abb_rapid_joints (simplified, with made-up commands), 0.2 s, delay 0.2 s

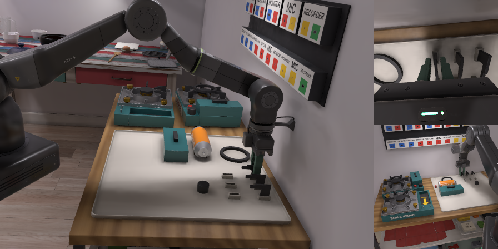R joints 58 71 38 0 68 2, 393 -652 38, 3 -4 -100, -86 -51 0, 20. Torso joints 439. Base. Camera -517 -817 532, 85 37 -39, 43 -90 10
MoveAbsJ [57.8,71.1,37.7,0.1,68.1,1.7], v10, fine, tool0;
g_MoveTo 19.8;
Set_torso [439.0];
Set_base [0.0,0.0,0.0];

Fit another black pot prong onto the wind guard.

MoveAbsJ [57.8,71.2,37.6,0.0,68.3,1.7], v10, fine, tool0;
g_MoveTo 0.0;
